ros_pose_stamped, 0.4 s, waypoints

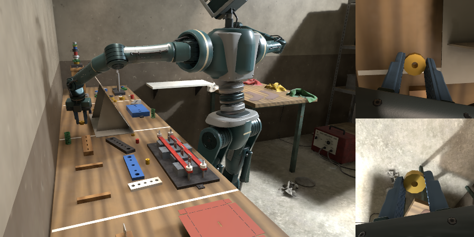R 351 -492 1183, 0 0 -100, 95 30 0, 28. L 472 562 922, 20 -13 -97, -56 -83 0, 29. Base. Camera -806 1056 1344, 71 -63 -30, -66 -75 1
right_pose: {position: {x: 0.3511, y: -0.4924, z: 1.1826}, orientation: {x: 0.593, y: 0.806, z: 0.000, w: 0.002}}
right_gripper: {position: 0.0281}
left_pose: {position: {x: 0.4724, y: 0.5618, z: 0.9217}, orientation: {x: 0.949, y: -0.293, z: 0.115, w: 0.034}}
left_gripper: {position: 0.0285}
base: {forward: 0.0000, left: 0.0000, turn_left: 0.000}

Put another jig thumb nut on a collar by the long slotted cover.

right_pose: {position: {x: 0.3805, y: -0.3458, z: 1.1691}, orientation: {x: 0.396, y: 0.918, z: 0.005, w: 0.004}}
right_gripper: {position: 0.0002}
left_pose: {position: {x: 0.3918, y: 0.5859, z: 0.9647}, orientation: {x: 0.978, y: -0.171, z: 0.120, w: 0.021}}
left_gripper: {position: 0.0004}
